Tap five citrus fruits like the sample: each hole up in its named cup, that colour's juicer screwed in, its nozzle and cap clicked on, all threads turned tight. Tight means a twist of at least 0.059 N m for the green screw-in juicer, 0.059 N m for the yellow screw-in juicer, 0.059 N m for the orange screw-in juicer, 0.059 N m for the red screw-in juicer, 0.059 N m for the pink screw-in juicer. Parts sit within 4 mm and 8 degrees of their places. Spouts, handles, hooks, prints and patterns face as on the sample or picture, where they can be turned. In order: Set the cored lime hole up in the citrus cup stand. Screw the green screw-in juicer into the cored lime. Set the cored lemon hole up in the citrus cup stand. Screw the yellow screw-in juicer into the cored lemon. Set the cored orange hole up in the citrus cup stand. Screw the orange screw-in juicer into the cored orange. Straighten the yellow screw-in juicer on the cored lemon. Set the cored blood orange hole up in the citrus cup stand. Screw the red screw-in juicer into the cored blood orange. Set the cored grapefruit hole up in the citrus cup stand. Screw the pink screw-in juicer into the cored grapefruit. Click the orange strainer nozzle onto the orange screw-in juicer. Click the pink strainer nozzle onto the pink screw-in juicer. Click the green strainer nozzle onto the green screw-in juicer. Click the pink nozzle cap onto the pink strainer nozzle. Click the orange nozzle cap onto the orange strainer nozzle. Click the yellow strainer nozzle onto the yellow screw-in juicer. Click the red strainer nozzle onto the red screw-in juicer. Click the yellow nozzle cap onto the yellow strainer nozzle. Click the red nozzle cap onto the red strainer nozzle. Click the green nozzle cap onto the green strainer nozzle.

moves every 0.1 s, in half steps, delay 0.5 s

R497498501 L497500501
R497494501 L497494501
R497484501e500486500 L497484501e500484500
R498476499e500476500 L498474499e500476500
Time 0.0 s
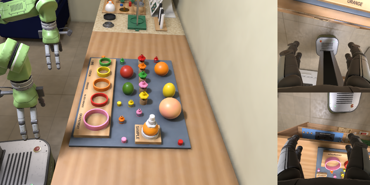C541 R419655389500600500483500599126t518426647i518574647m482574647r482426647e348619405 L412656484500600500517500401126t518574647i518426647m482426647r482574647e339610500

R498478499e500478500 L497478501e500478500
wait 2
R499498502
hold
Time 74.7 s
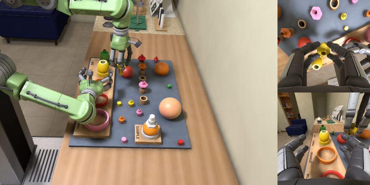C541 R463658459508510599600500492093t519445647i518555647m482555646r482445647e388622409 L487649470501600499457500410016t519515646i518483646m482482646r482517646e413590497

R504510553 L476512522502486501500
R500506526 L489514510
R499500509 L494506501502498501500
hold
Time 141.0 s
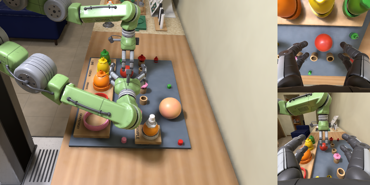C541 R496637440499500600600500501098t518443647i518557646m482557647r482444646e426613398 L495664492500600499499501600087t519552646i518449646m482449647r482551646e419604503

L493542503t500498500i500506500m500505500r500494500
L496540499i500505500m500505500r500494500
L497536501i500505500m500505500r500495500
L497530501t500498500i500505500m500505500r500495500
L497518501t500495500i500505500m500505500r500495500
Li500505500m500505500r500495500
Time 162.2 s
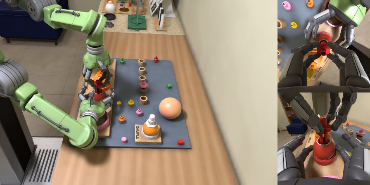C541 R466667438507511599600500493099t519442646i518557646m482538649r482462649e399623403 L466654439500600500405500467019t519517646i518481646m482483646r482517646e407598488

L499504502500608500500i501511496m501511496r501489496
L497504501500608500500
L497504501500608500500t499491496i501512496m501511496r501489496
L499504502500610500500t499490496i501512496m501512496r501488496
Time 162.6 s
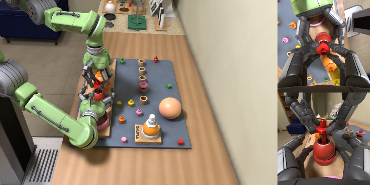C541 R466667438507511599600500493099t519442646i518557646m482538649r482462649e399623403 L466654439500600500406500533019t519517646i518481646m482483646r482517646e407601488

L499504502500610500500i501512496m501512496r501488496
L498504503500608500500t499489496i501514495m501514495r501486495
L496504502500608500500i501515495m501514495r501486495
L497504501500608500500i501515495m501514495r501486495
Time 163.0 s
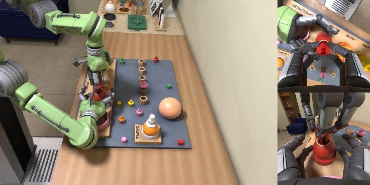C541 R466667438507511599600500493099t519442646i518557646m482538649r482462649e399623403 L466655439500600500465500594019t519517646i518481646m482483646r482517646e407605488

L497504501501608498500i501514495m501514495r501486495
L499504502501608498500i501513495m501514495r501487495
L499504502500608500500
L499504502500608500500i501513495m501513495r501486495
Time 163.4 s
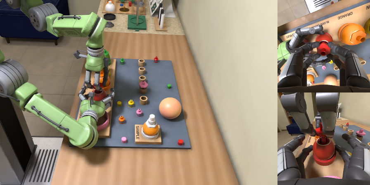C541 R466667438507511599600500493099t519442646i518557646m482538649r482462649e399623403 L466656439500600500541500591019t519517646i518482646m482483646r482517646e408609488

L499504502500608500500i501513496m501513496r501486495
L497504501500608500500i501513495m501514495r501486495
L497504501501608498500
L497504501499606497500i501513496m501514495r501486495
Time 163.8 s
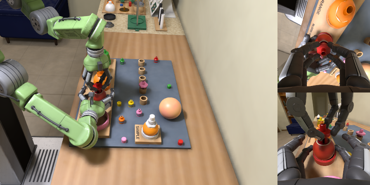C541 R466667438507511599600500493099t519442646i518557646m482538649r482462649e399623403 L466657439500600500593500536019t518517646i518482646m482483646r482517646e408612487

L498502503498592499500
L499502502500572500500
L499502502500540500500i501513495m501514495r501487495
Li501513496m501513496r501487496
